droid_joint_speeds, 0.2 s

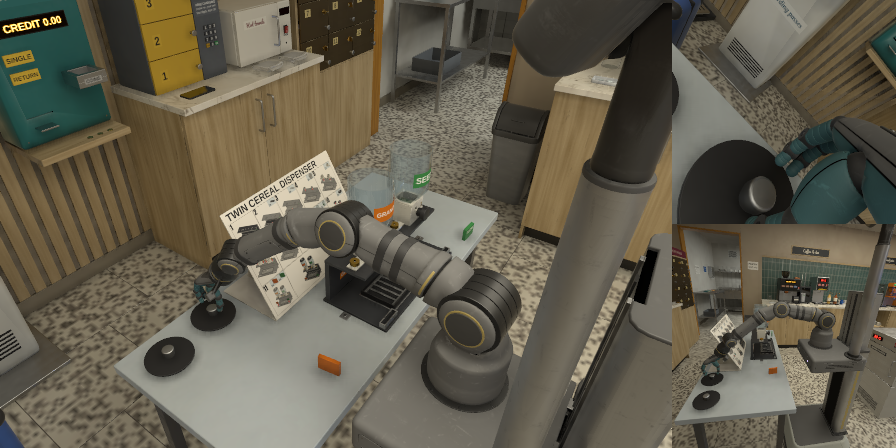R joints 3 73 14 56 -38 18 29, 690 47 49, 0 0 -100, 100 0 0, 48, tips 13 9 104, 18 69 105, 3 70 105. Torso joints 568. Base. Camera -72 559 887, 48 -66 -57, -81 -58 -1

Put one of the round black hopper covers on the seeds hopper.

[-0.04, 0.18, -0.05, -0.14, 0.00, -0.06, 0.02, 0.41, 0.000, 0.000, 0.000, 0.000, 0.000, 0.000, 0.000, 0.000, 0.000, 0.000, 0.000, 0.000, 0.00]
